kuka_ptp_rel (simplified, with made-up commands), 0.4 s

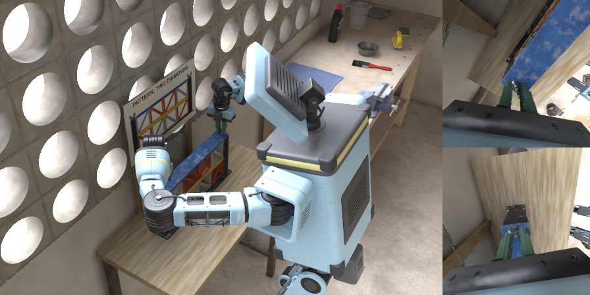R joints 88 38 -68 95 -101 103 138, 497 -213 225, 0 0 -100, -100 -10 0, 15. L joints 102 41 -89 95 -91 91 -13, 500 217 224, 0 0 -100, -92 -39 0, 15. Torso joints 494. Base. Camera -372 1205 1453, 41 -67 -62, -85 -53 1

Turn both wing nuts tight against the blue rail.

R: PTP_REL {A1 -0.01, A2 0.03, A3 0.01, A4 0.04, A5 -0.02, A6 -0.06, A7 0.35}
R: GRIP(50.5)
L: PTP_REL {A1 -0.01, A2 0.00, A3 0.02, A4 -0.04, A5 0.04, A6 -0.02, A7 -0.30}
L: GRIP(50.4)
